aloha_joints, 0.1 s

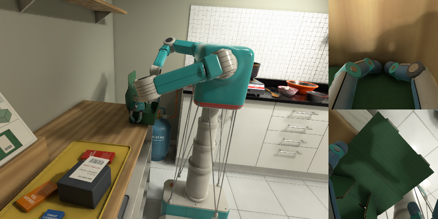R joints 86 55 -108 115 -108 55 83, 406 -226 861, 12 -1 -99, -99 -1 -12, 111, tips 0 -64 124, 95 0 109, 0 61 124, -94 0 111. L joints 66 28 -79 91 -116 80 123, 438 83 824, 8 3 -100, 69 72 8, 10, tips 0 12 122, 12 0 123, 0 -11 123, -11 0 122. Torso joints 486. Base. Camera 201 1055 1303, 7 -93 -37, -99 -10 7
[1.145, 0.485, -1.376, 1.580, -2.022, 1.389, 2.154, 0.08, 0.000, 0.012, 0.122, 0.012, 0.000, 0.123, 0.000, -0.011, 0.123, -0.011, 0.000, 0.122, 1.496, 0.965, -1.891, 2.014, -1.893, 0.959, 1.449, 0.88, 0.000, -0.064, 0.124, 0.095, 0.000, 0.109, 0.000, 0.061, 0.124, -0.094, 0.000, 0.111, 0.486, 0.000, 0.000, 0.000]

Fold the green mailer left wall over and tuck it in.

[1.148, 0.484, -1.377, 1.581, -2.021, 1.395, 2.155, 0.00, 0.000, -0.011, 0.106, -0.019, 0.000, 0.099, 0.002, 0.022, 0.097, 0.019, 0.000, 0.100, 1.494, 0.879, -1.892, 1.982, -1.925, 0.957, 1.521, 0.80, 0.000, -0.058, 0.125, 0.096, 0.000, 0.109, 0.000, 0.054, 0.125, -0.096, 0.000, 0.109, 0.485, 0.000, 0.000, 0.001]
